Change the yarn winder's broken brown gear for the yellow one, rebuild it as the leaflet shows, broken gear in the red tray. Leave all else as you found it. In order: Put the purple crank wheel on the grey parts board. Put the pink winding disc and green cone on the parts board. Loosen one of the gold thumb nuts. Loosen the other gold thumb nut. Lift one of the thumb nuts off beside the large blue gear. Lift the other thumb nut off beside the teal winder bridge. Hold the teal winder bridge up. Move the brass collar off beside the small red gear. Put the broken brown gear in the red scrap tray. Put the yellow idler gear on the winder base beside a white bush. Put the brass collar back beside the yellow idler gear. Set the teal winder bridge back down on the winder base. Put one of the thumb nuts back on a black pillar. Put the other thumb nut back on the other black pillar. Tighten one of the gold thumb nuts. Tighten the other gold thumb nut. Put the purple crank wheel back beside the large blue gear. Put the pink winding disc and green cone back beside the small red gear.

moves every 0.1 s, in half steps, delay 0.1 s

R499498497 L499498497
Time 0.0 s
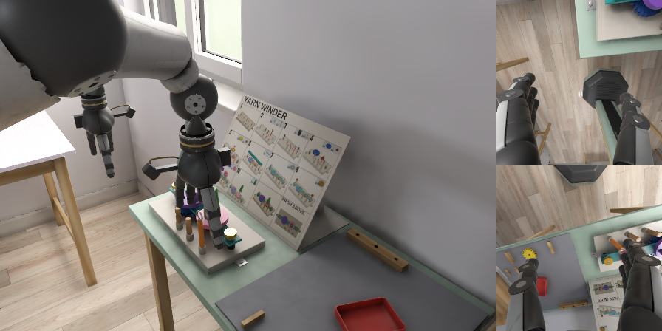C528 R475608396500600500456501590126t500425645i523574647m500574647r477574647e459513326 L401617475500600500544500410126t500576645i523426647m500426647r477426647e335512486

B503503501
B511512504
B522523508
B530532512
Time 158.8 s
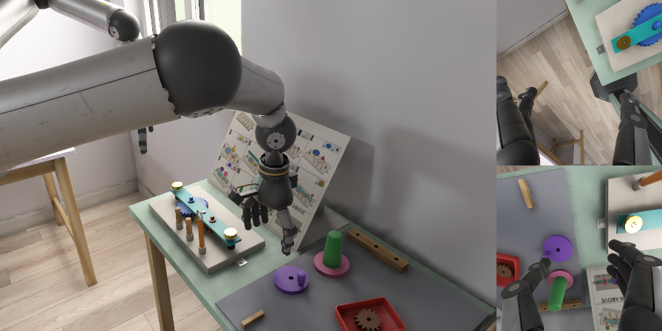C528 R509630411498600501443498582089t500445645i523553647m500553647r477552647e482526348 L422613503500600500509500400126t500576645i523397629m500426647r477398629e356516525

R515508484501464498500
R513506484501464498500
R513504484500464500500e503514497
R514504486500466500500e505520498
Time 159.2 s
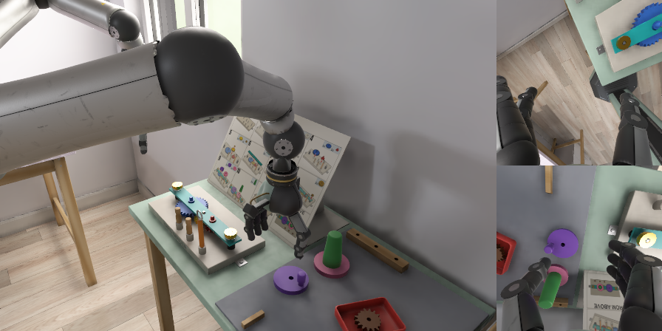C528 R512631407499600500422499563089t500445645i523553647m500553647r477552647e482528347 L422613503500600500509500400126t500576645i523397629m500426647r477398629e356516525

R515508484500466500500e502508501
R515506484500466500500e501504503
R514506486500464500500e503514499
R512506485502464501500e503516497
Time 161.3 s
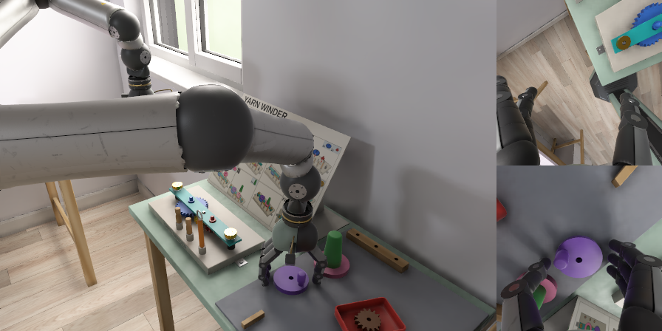C528 R519651402498600500401498514089t500445645i523553647m500553647r477553647e485543347 L422613503500600500509500400126t500576645i523397629m500426647r477398629e356516525

hold
hold
Rt500504500i500497500m500497500r500497500
Rt500508500i500493500m500493500r500493500
Rt500511500i500490500m500490500r500490500
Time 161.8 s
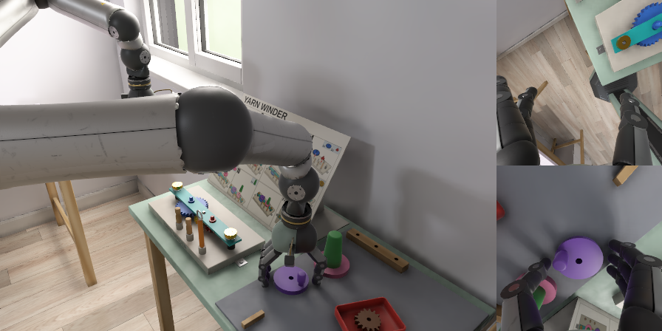C528 R519651402499600500401499514089t500446645i523552647m500552647r477552647e485543347 L422613503500600500509500400126t500576645i523397629m500426647r477398629e356516525

R496500499501500503500t500512500i500489500m500489500r500489500
Ri500489500m500489500r500488500
Rt500509500i500488500m500501500r500488500
Rt500504501i500488500m500503500r500488500
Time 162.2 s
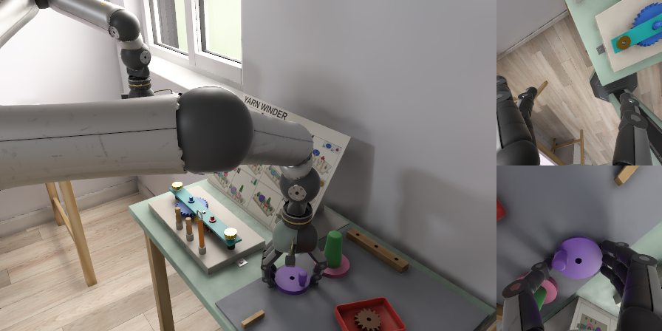C528 R520651402499600500401499514071t500452645i523540647m500541647r477540647e485543347 L422613503500600500509500400126t500576645i523397629m500426647r477398629e356516525

Rt500497500i500488500r500488500
Rt500501500i500501500m500499500r500499500
Rt500513499i500498499m500493499r500497499
Rt500525497i500495498m500488499r500494498
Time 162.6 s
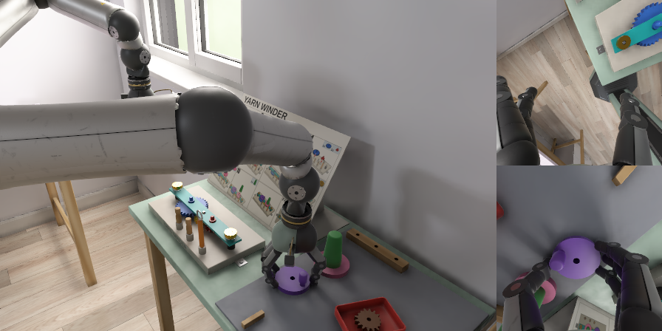C528 R519651402498600500401498514075t500451645i523531647m500544647r477532647e485543347 L422613503500600500509500400126t500576645i523397629m500426647r477398629e356516525

Rt500530495i500489497m500486498r500488497
Rt500528496m500489499r500487497
Rt500528496i500487498m500486499r500484497
hold
hold
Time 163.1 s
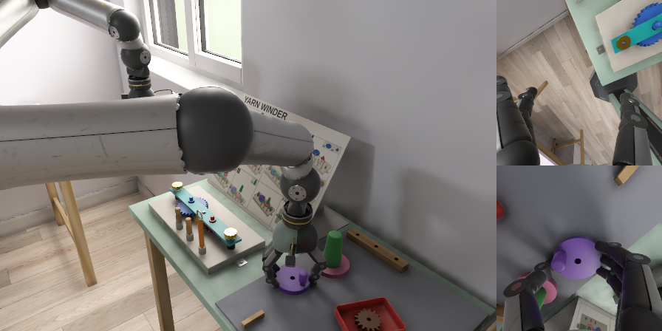C528 R520651402499600500401499514067t500455644i523532646m500540646r477534647e485543347 L422613503500600500509500400126t500576645i523397629m500426647r477398629e356516525

R496488499t500528495
R496474499
R498456499
R496442499
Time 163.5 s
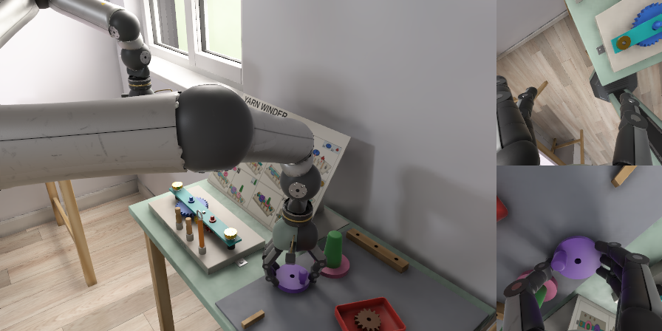C528 R520649402498600500401498514067t500455644i523532647m500540647r477534647e485542346 L422613503500600500509500400126t500576645i523397629m500426647r477398629e356516525

R494422504
R487416516500498500500e492452510
R472436543500486500500
R456470567497472501500
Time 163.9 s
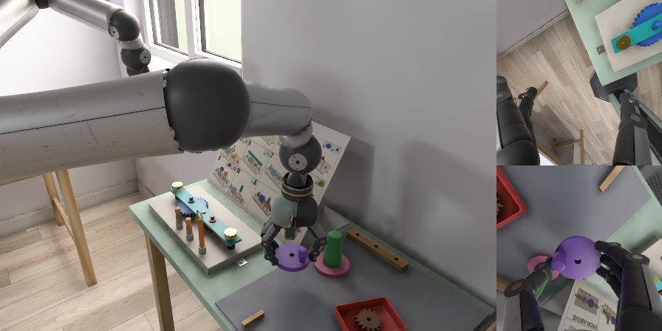C528 R518634404498600501401498514067t500455644i523532647m500540647r477534647e483533344 L422613503500600500509501400126t500576645i523397629m500426647r477398629e356516525

R450488583500468500500
R447496589500468500500
R444500586500468500500
R440498586500468500500
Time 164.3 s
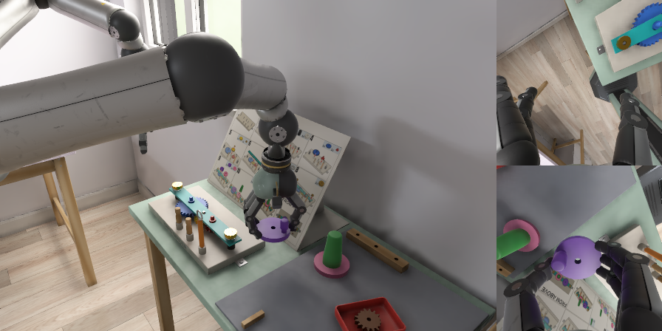C528 R508630420498600499400498491066t500455644i523532647m500540647r477534647e482530357 L422613503500600500509500400126t500576645i523397629m500426647r477398629e356516525

R435500577500468500500e481498574
R429500575502468501500e478496571
R423498569502468501500e477496562
R415498561502468501500e476498559
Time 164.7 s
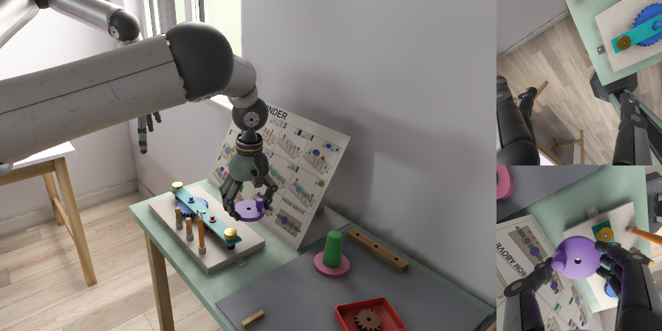C528 R494630439498600499406498467066t500455644i523532647m500540647r477534647e478529373 L422613503500600500509500400126t500576645i523397629m500426647r477398629e356516525

R415498557502468501500
R413498556500468500500
R413498556500468500500
R416500555502470501500
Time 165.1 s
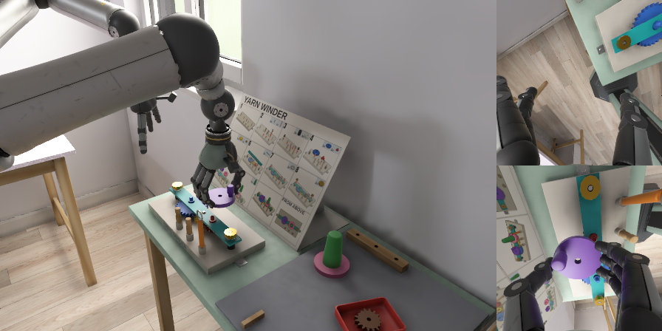C528 R476630453498600498417497445066t500455644i523532647m500540647r477534647e472528385 L422613503500600500509500400126t500576645i523397629m500426647r477398629e356516525

R425506548502472501500
R438512538500476500500
R464522520500486500500
R490526504
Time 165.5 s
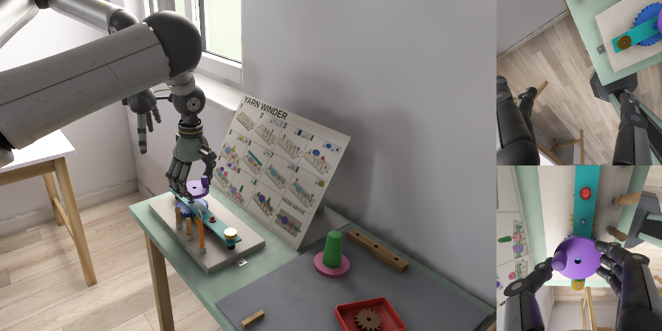C528 R459632464498600498431497428066t500455644i523532647m500540647r477534647e465530397 L422613503500600500509500400126t500576645i523397629m500426647r477398629e356516525

R499518497
hold
hold
R499496497
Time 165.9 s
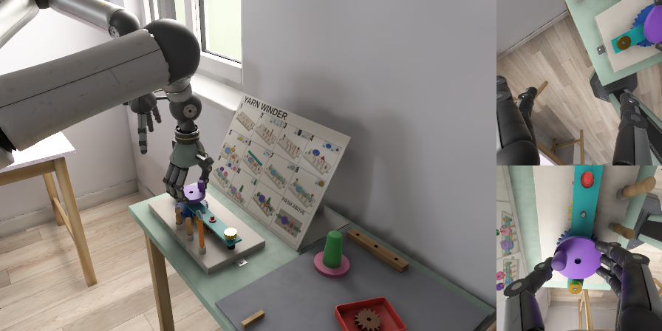C528 R458636465498600498432497427066t500455644i523532647m500540647r477534647e464532399 L422613503500600500509500400126t500576645i523397629m500426647r477398629e356516525

hold
hold
R501498496
hold
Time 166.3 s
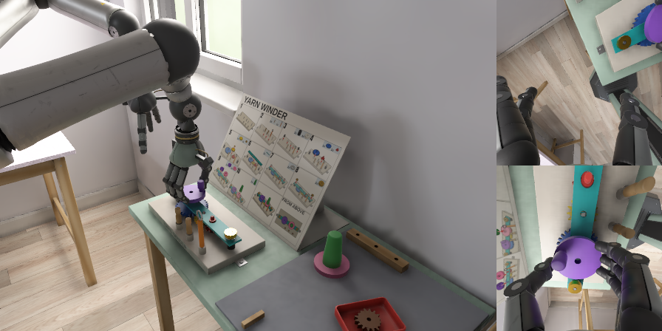C528 R458636465498600498432497427066t500455644i523532647m500540647r477534647e464532399 L422613503500600500509500400126t500576645i523397629m500426647r477398629e356516525

hold
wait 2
R496500494
R494502493
R495504496
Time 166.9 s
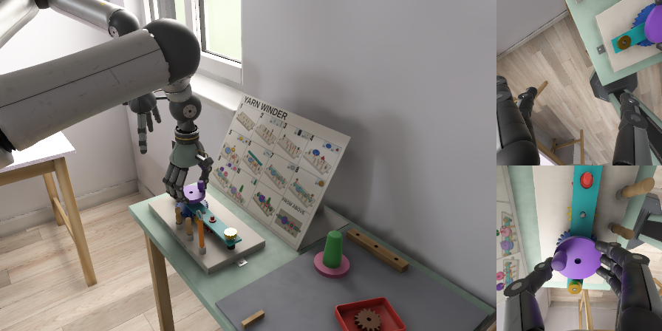C528 R458636464498600498432497427066t500455644i523532647m500540647r477534647e465532398 L422613503500600500509500400126t500576645i523397629m500426647r477398629e356516525

R499506497
R501508498
R499508497
R499508497
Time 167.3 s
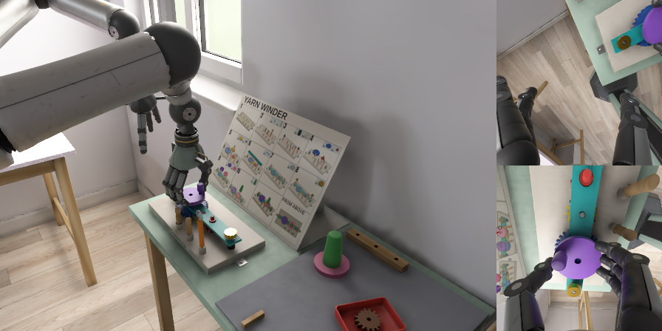C528 R458638465498600498432497427066t500455644i523532647m500540647r477534647e465533399 L422613503500600500509500400126t500576645i523397629m500426647r477398629e356516525

R499508497
R500508496
R500508496
R499498497
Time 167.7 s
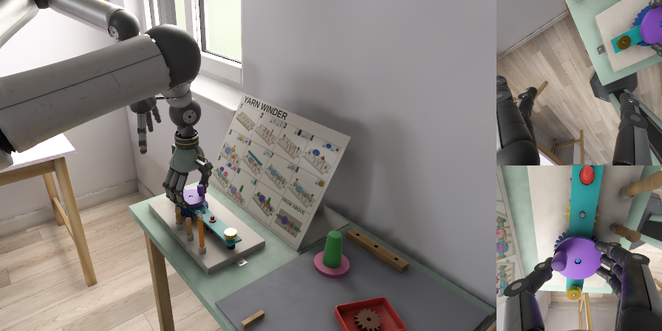C528 R458639465498600498432498427066t500455644i523532647m500540647r477534647e465534399 L422613503500600500509500400126t500576645i523397629m500426647r477398629e356516525

hold
hold
hold
hold
hold
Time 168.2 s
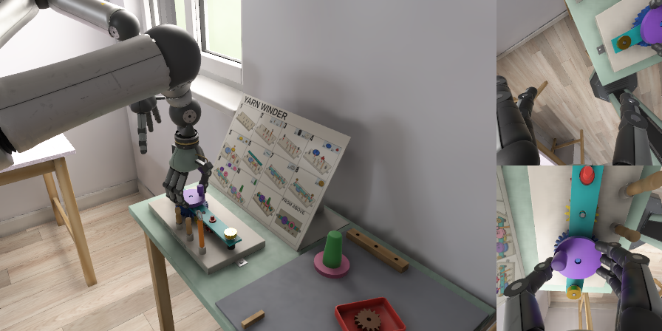C528 R458639465498600498432497427066t500455644i523532647m500540647r477534647e465534399 L422613503500600500509500400126t500576645i523397629m500426647r477398629e356516525

Rt500530495i500486497m500485498r500483497
R500502496t500532493i500484496m500483497r500481495
R500508496t500533493r500481496
R500510496
R500514496
R500518496
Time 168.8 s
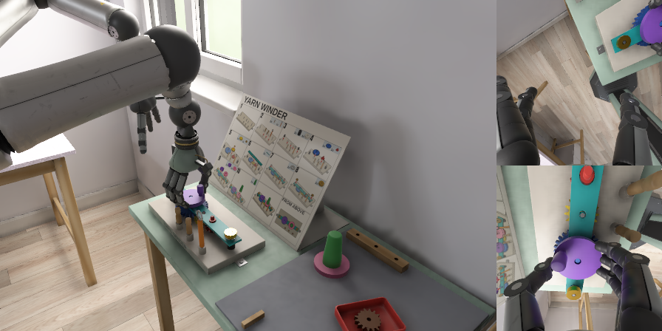C528 R458639465498600498432498427066t500455644i523531646m500539646r477534647e465535399 L422613503500600500509500400126t500576645i523397629m500426647r477398629e356516525

R500522496
R500526496
R500528496
R500532496
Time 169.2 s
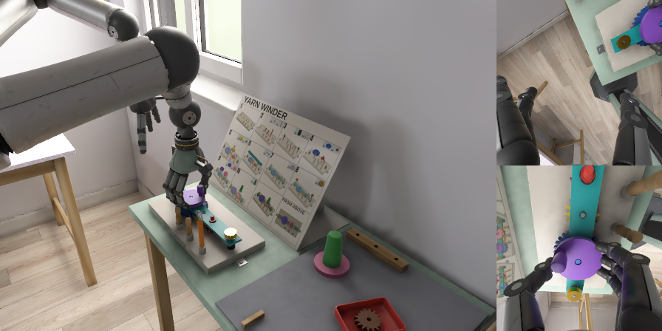C528 R458640465499600499432498427066t500456644i523531646m500540646r477534646e465535399 L422613503500600500509500400126t500576645i523397629m500426647r477398629e356516525

R499534497
R496522499500500500500
R494508498
hold
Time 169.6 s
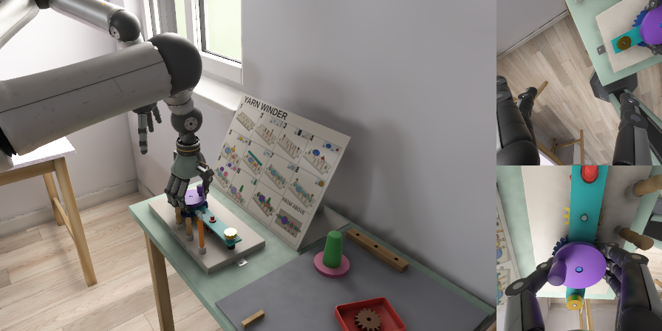C528 R458644464498600498431497428060t500459644i523528645m500537646r477533646e465537400 L422614503500600500509500400126t500576645i523397629m500426647r477398629e356516525

hold
hold
R494504498
R494500498
R494496498
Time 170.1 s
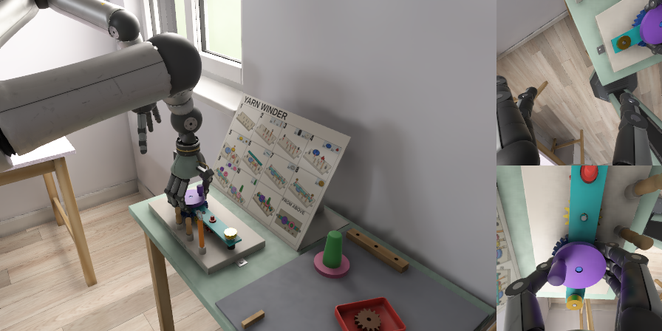C528 R458644464499600498431497428060t500459644i523528645m500537646r477532646e465537400 L422613503500600500509500400126t500576645i523397629m500426647r477398629e356516525

R494492498
R494488498
R494484498
R494484498
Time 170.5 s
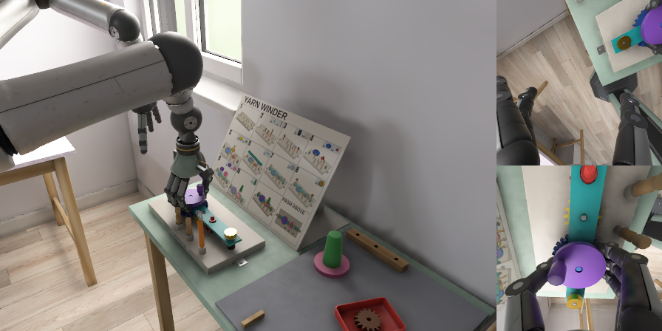C528 R458643464499600498431498428060t500459644i523528645m500537646r477532646e465537399 L422613503500600500509500400126t500576645i523397629m500426647r477398629e356516525

R494482498
R494482498
R494478500
R496496499
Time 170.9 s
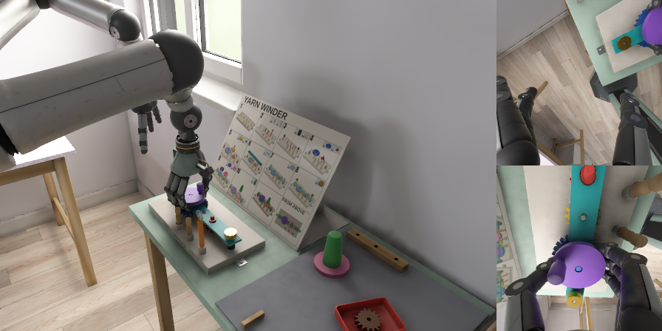C528 R458642464499600498431497427060t500458644i523527646m500537646r477532647e465536399 L422614503500600500509500400126t500576645i523397629m500426647r477398629e356516525

Rt500532492i500486497m500484498r500481496
Rt500520494i500479495m500484497r500486497
R503502499t500517495i500478494m500485497r500489498
Ri500477493
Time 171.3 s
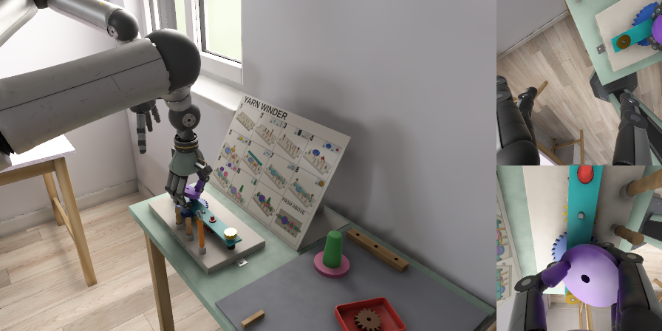C528 R457641464498600498431497427026t500478641i523520645m500522644r477512643e465536399 L422613503500600500509500400126t500576645i523397629m500426647r477398629e356516525

Rt500519493i500477492m500491499r500495500
R502506501t500515495i500480493m500496501r500499501
R502514501t500513496i500485496m500497501r500501501
R502518501t500512497i500488497m500497501r500500501
Ri500489498m500496500r500498500
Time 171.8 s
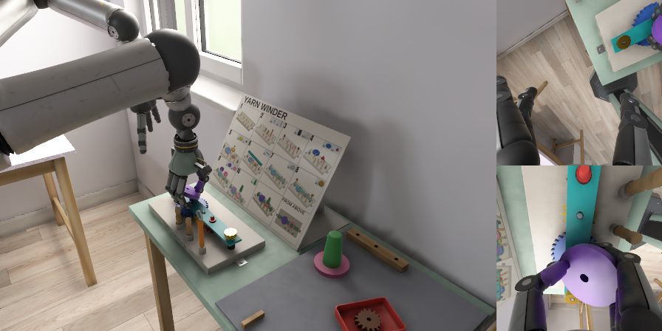C528 R457641464499600498431497428025t500477642i523519645m500521644r477511643e465536399 L422613503500600500509500400126t500576645i523397629m500426647r477398629e356516525

Rt500510497
Ri500490498m500496499r500499500
Rt500509498m500496500r500499501
R502514501t500508498
R502508501t500509498
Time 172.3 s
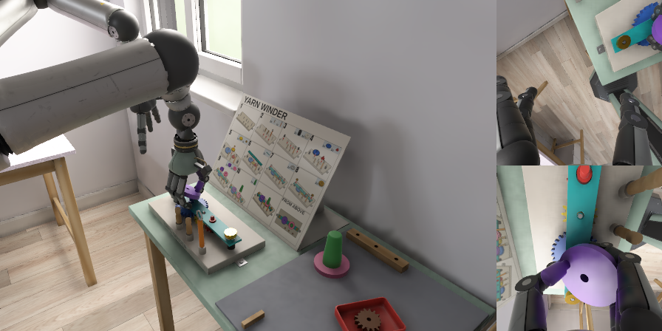C528 R457641464499600497431497428027t500477642i523520645m500522645r477512643e464536400 L422613503500600500509500400126t500576645i523397629m500426647r477398629e357516525

R502502501
R502494501t500508498i500490498
R503484499
R503474499t500505499i500491498m500498500r500499500
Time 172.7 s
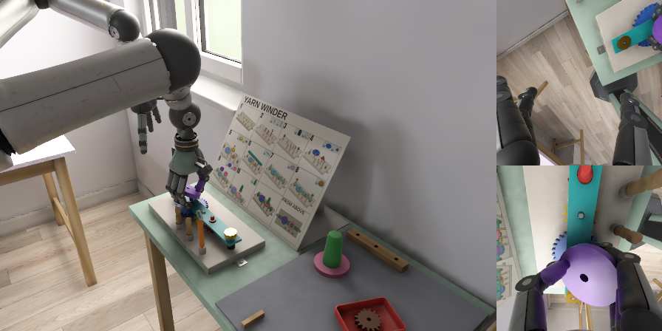C528 R457641464498600497431497427028t500477643i523520647m500522645r477513645e465536399 L422614503500600500509500400126t500576645i523397629m500426647r477398629e356516525

R501474498t500501500i500497499m500501500r500501500
R497486497t500500501i500502502m500502501r500502501
Ri500503502
Rt500504499i500500501
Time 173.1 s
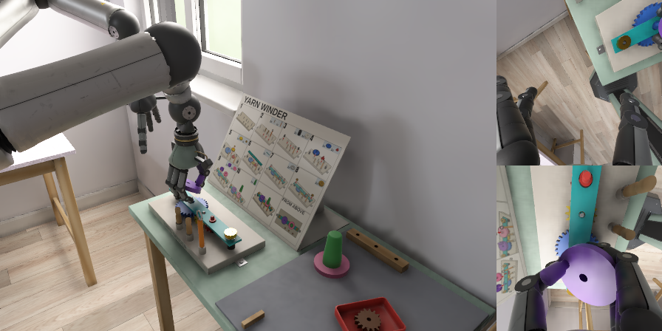C528 R458637464498600498432498427032t500474644i523518646m500524646r477514645e465533398 L422613503500600500509500400126t500576645i523397629m500426647r477398629e356516525

Rm500499500
Rt500506498i500497499m500498500r500498499
Rt500506498i500496498m500497499
R499488497t500508498i500494498m500495499r500495498
R499466497t500508498i500495499r500496499
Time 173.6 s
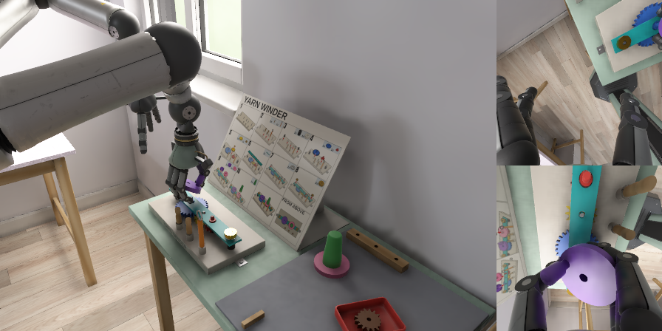C528 R458637464498600498432498427031t500475643i523518646m500524646r477514645e465533398 L422613503500600500509500400126t500576645i523397629m500426647r477398629e356516525

R511448487500502500500
R534442468500508500500t500508498i500497500
R557454449500512500500
R573478436500516500500
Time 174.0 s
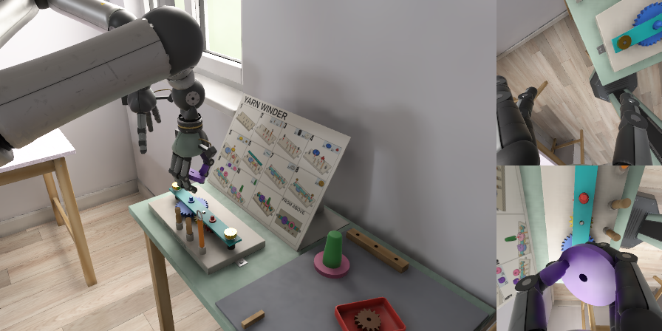C528 R463626460499600498429498430029t500475643i523516646m500522645r477512644e467527393 L422613503500600500509500400126t500576645i523397629m500426647r477398629e356516525

R582494429500518500500
R583498427500518500500e530496436
R582498425501520498500e526494435
R577498421501520498500
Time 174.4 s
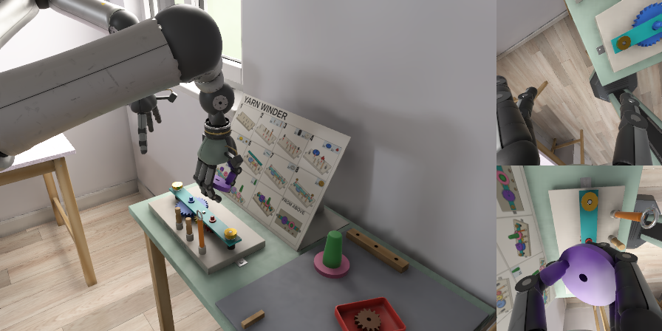C528 R481625445498600499420498440029t500475643i523517646m500522645r477511644e474525379 L422613503500600500509500400126t500576645i523397629m500426647r477398629e356516525

R573498413501520498500
R563498411501518498500
R559498405498518499500
R553498405498518499500
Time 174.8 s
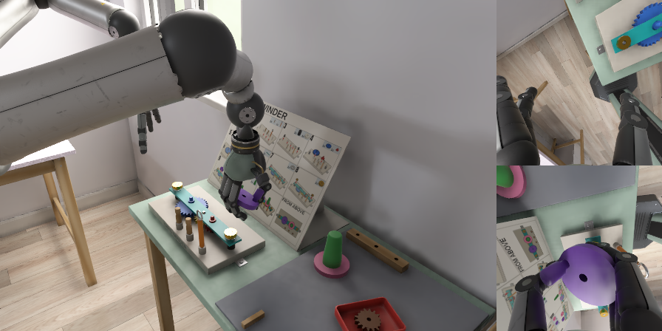C528 R496625427499600500412499453029t500475643i523517646m500522645r477511644e480525361 L422613503500600500509500400126t500576645i523397629m500426647r477398629e356516525

R552496402501520498500e507500423
R552496402501520498500e502498423
R545506413500516500500e500504440
R535526432500512500500
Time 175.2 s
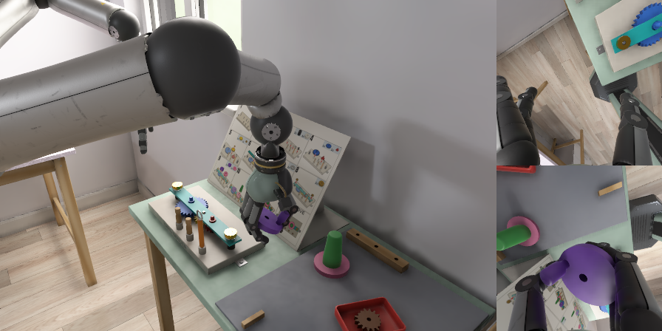C528 R508625405500600500406500466029t500475643i523517646m500522645r477511644e481525344 L422613503500600500509500400126t500576645i523397629m500426647r477398629e356516525

R523542458498508499500
R511556478498506499500
R500564494
R498566499501500498500e511554504
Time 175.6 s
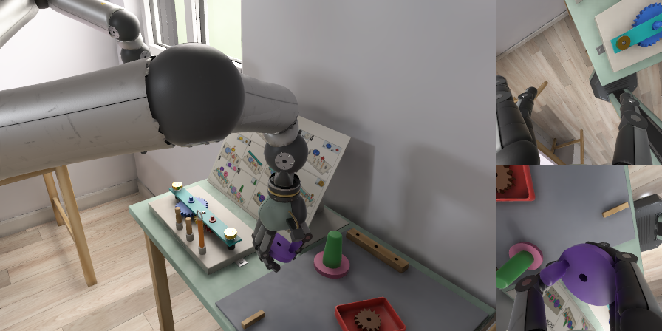C528 R513635397499600499404499472029t500475643i523517646m500522645r477511644e482530338 L422613503500600500509500400126t500576645i523397629m500426647r477398629e356516525

R498558499
R497548497
R497536501m500498500r500499500
R497526501
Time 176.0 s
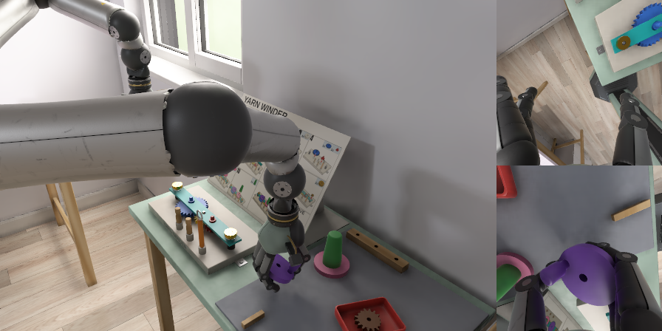C528 R513648397500600499404500471029t500475643i523517646m500522645r477511644e484539339 L422613503500600501509501400126t500576645i523397629m500426647r477398629e356516525

R498516499
hold
hold
hold
hold
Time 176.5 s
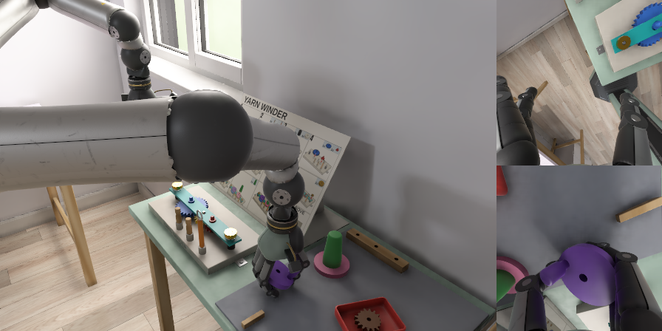C528 R513651397500600500404500471029t500475643i523517646m500522646r477512644e484542340 L422613503500600500509500400126t500576645i523397629m500426647r477398629e356516525

R498498499
R496498500
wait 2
R498498499
hold
Rt500507498i500498500m500499500
Rt500503499i500499500r500499500
Rt500499500i500501500m500501500r500501500
hold
Ri500501500m500501500r500501500
